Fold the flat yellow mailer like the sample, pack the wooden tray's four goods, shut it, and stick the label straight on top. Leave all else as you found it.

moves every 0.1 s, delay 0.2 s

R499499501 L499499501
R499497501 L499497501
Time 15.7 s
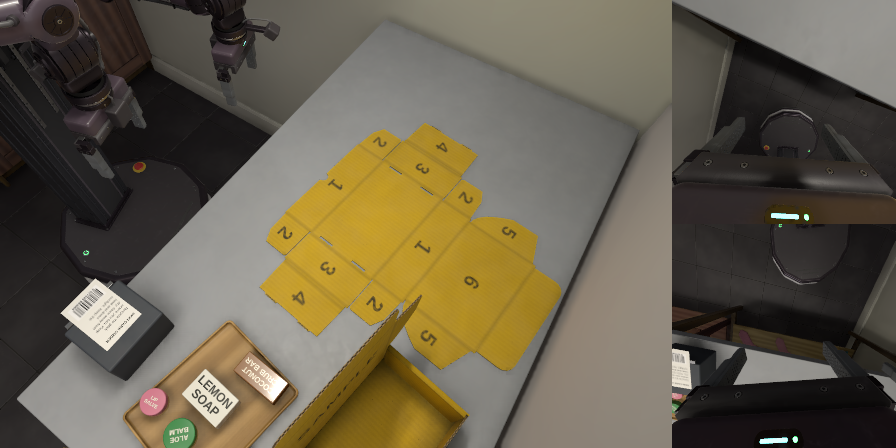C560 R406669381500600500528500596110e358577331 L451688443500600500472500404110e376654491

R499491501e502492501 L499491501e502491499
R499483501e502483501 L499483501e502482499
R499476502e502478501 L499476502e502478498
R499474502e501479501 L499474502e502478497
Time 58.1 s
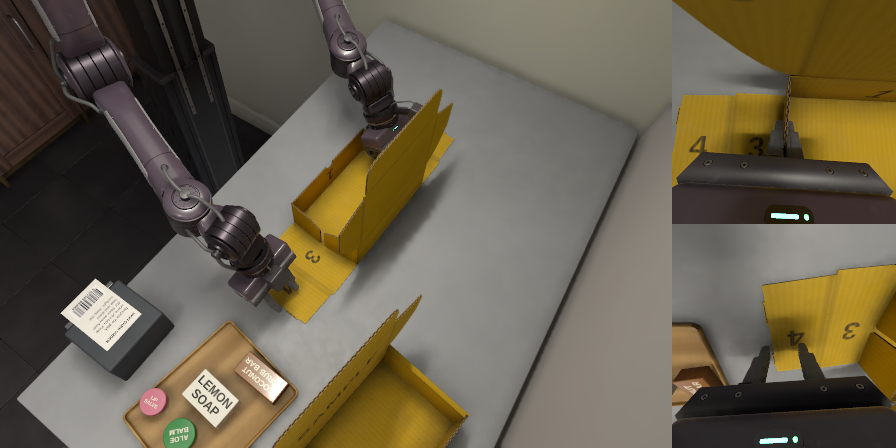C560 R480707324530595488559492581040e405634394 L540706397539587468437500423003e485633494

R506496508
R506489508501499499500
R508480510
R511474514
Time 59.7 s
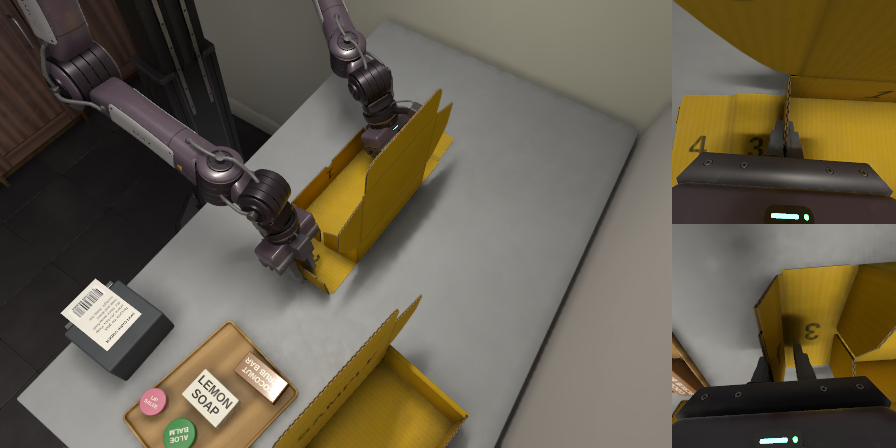C560 R489704335525595482559500581026e400634392 L540706397539586468437500423003e485633494

hold
hold
R501481508500500500500
R503463516500501500500
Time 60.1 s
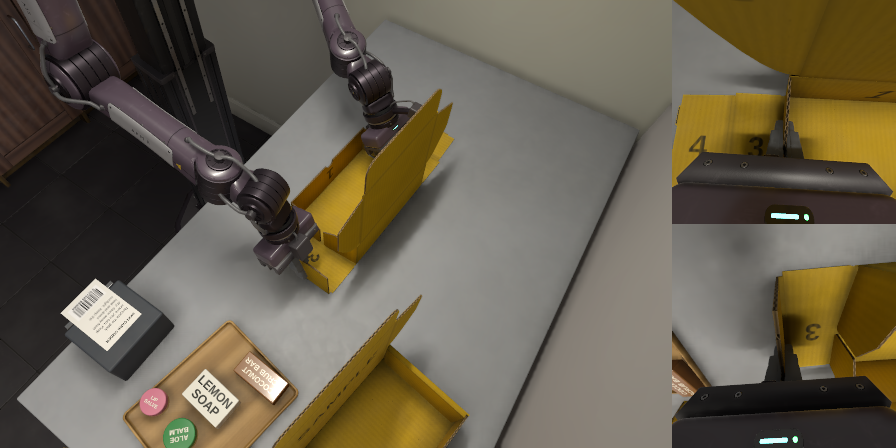C560 R488703335525595482560500580002e400633392 L540706397539586468437500423003e485633494

R511460525
R519466530500499500500
R525476534
R525486534500498499540
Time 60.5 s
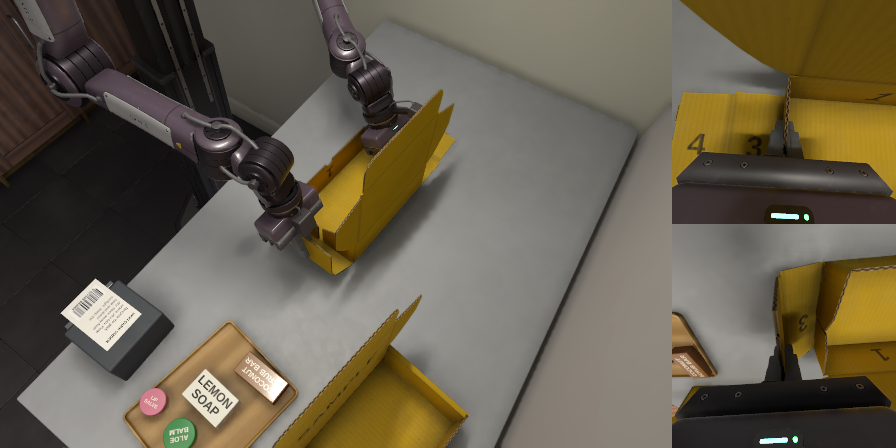C560 R491690342524595481562501579002e398633394 L540706397539586468437500423003e485633494

R517495523501498499540
R507499510501498499540
R501499503501498499540
R500499501500499499540
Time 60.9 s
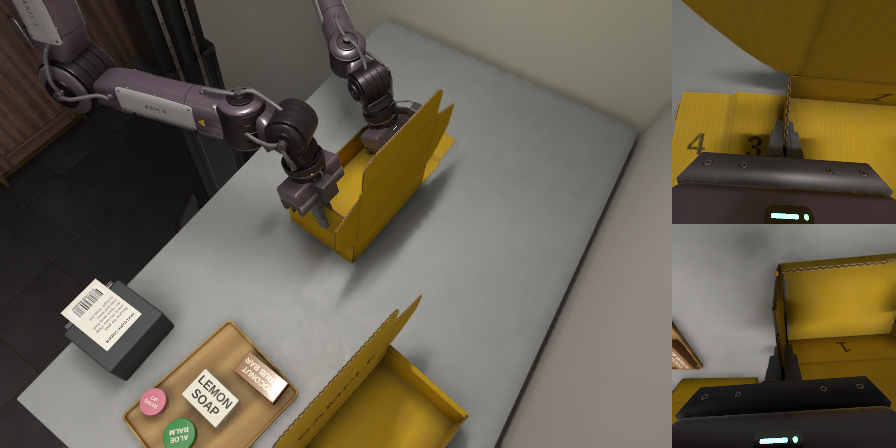C560 R499684352524595480562501579008e400633390 L540706397539586468437500423003e485633494

R501499501500499499533
hold
R500500500
R501500502
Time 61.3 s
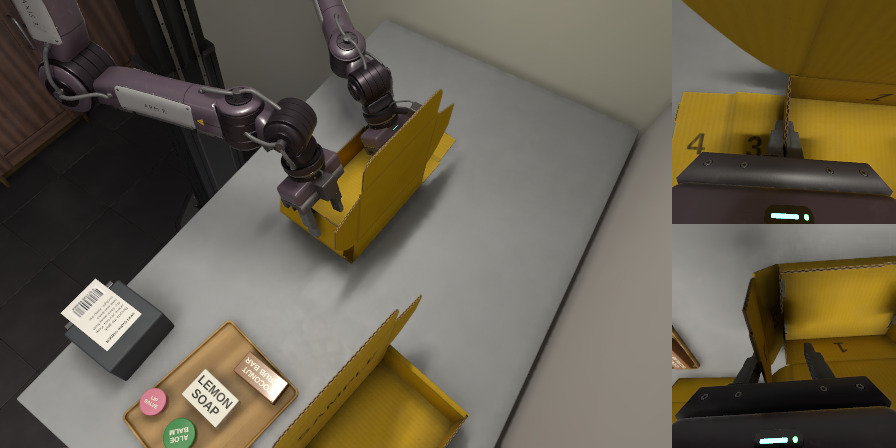C560 R499684353525595481561500579062e400633391 L540706397539586468437500423003e485633494

R510501514
R520503526
R526508531498500497500
R527513530495500494465
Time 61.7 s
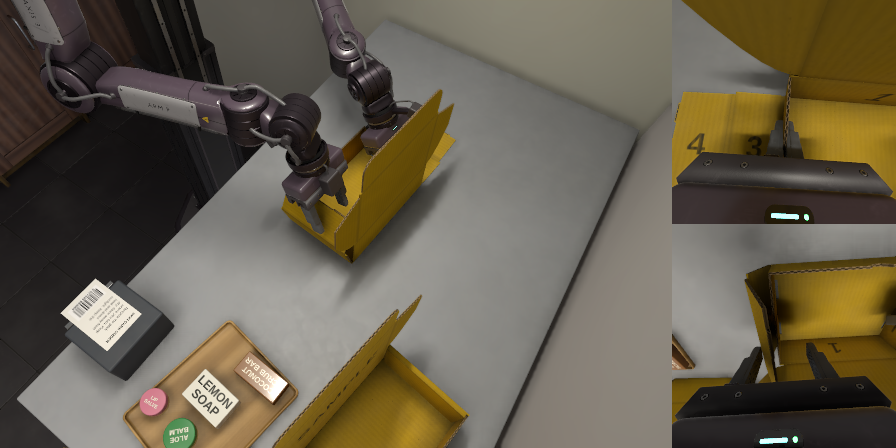C560 R501684355525595481560500580063e400633390 L540706397539586468437500423003e485633494

R524519522493500492500
R517524510491500490500
R506525497489499489500
R496522486488499489500
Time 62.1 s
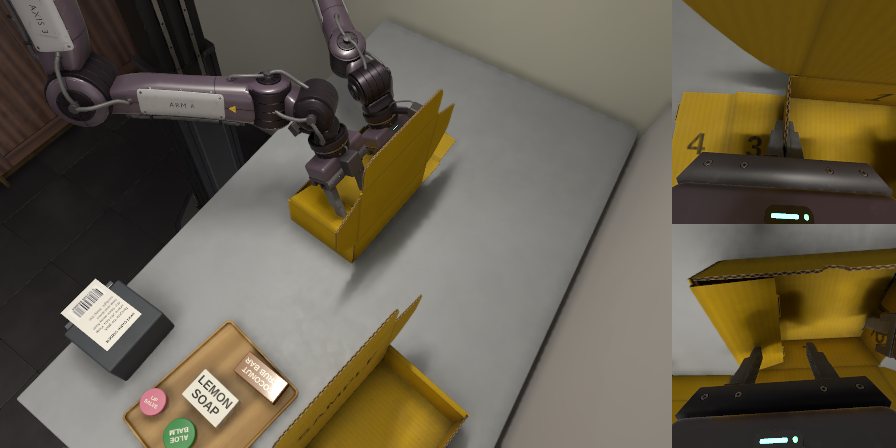C560 R512691367533590472561502579061e405632382 L540706397539586468437500423003e485633494

R490516478488499490500
R488509475488499491500
R492504482492499494500
hold
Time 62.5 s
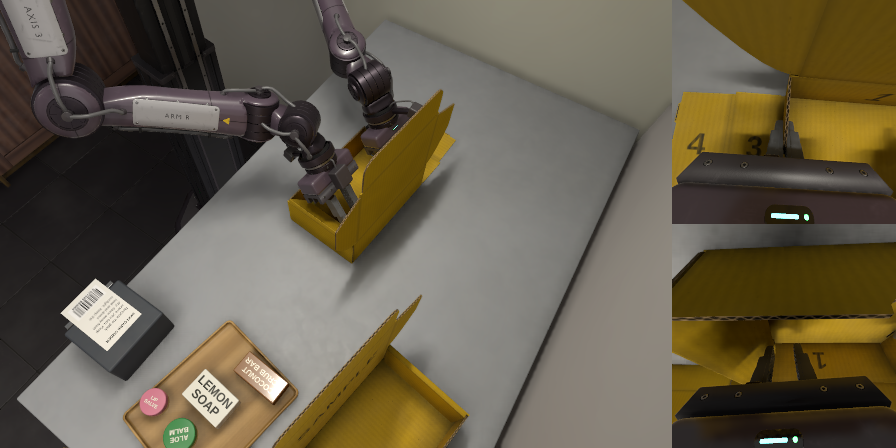C560 R511699361546578458560507579027e402630374 L540706397539586468436500423003e485633494

hold
hold
R493500489494502499500
R489500484489503499500
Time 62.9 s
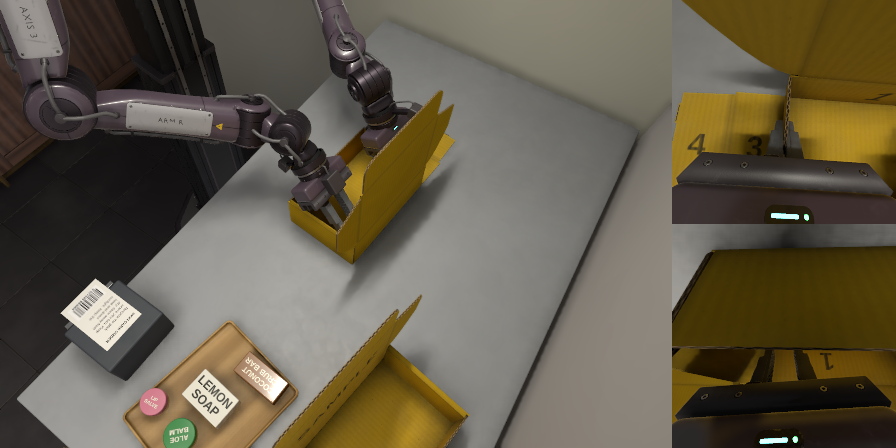C560 R510699359550574455560508580027e400629372 L540706397539586468437500423003e485633494

R489501483490503501500
R491503485494502502500
R492506488496502502500e504499496
R493508490
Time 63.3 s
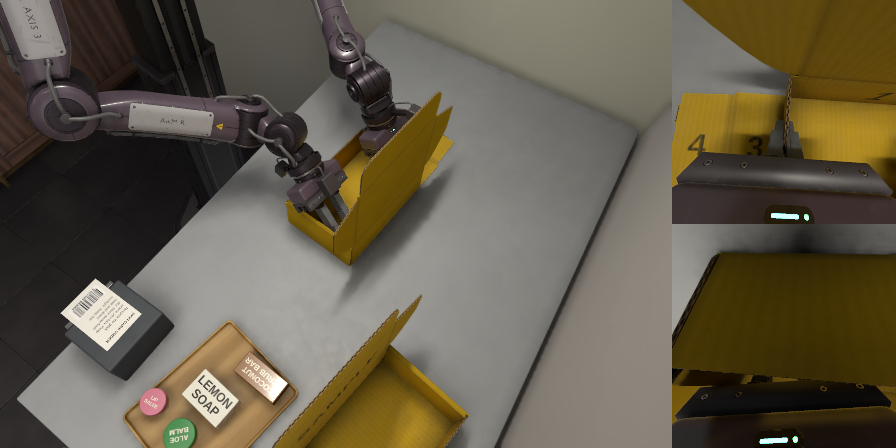C560 R507700356550569448560516578025e401629371 L539706396538586467436499424003e485633493

R494504490497502501500
R494501490497502501500
R494499490
hold
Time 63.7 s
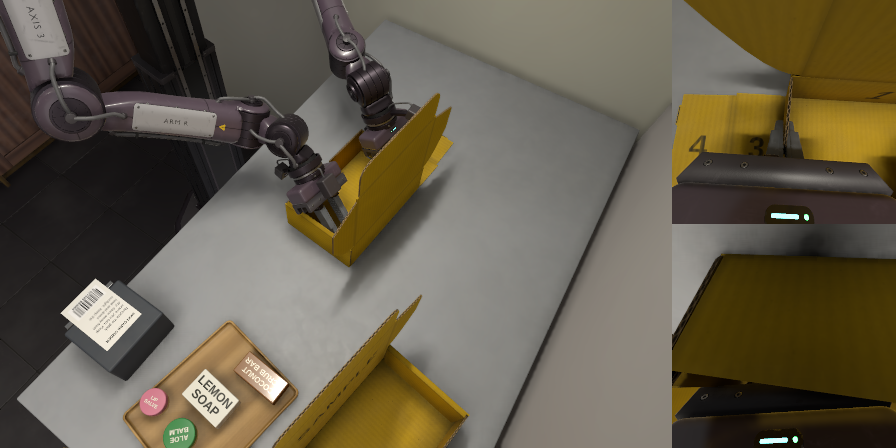C560 R507701355548569445561519577026e403628371 L539706396538586466435499424003e485633493

hold
hold
R494505492498501500500
R494511492
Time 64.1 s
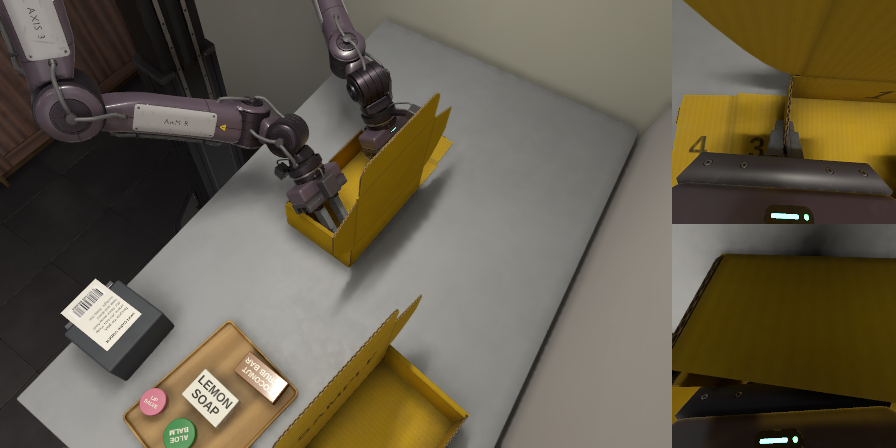C560 R507701355547569445561520577026e403629370 L539706395538586466435499424003e485633494

R492518494497501501500
R491525495
R491524496
R492518497
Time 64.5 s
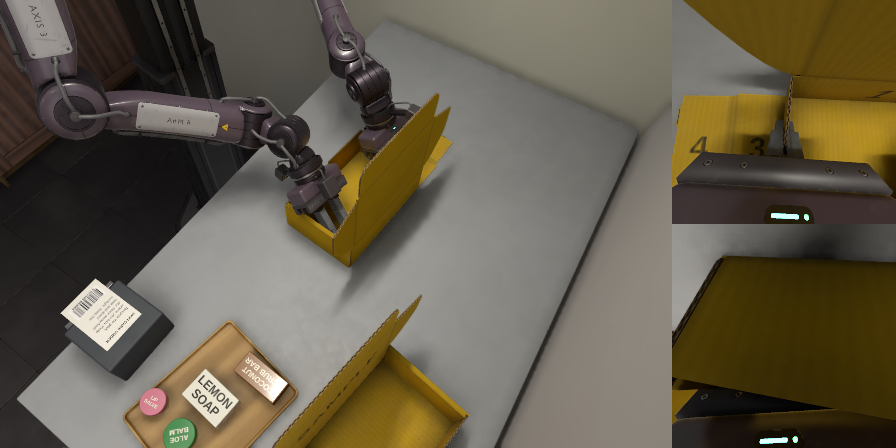C560 R506702355546568443561523576027e404629371 L539706396538586466435499424003e485633493

R498504500504501496500
R504491505508501495500
R510488513514502496500
R512491520517502499500
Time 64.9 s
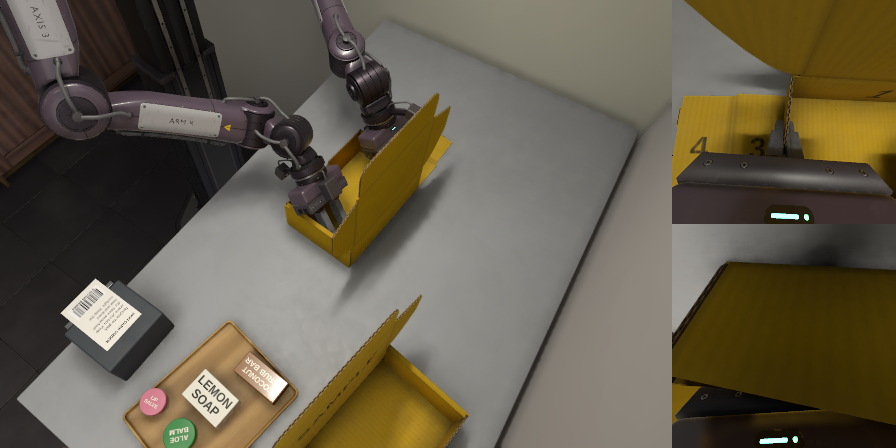C560 R506703355543572445561522576027e405629372 L539706396538586466434499425003e485633494

R508496516512501500500
hold
hold
R501500501500500500500
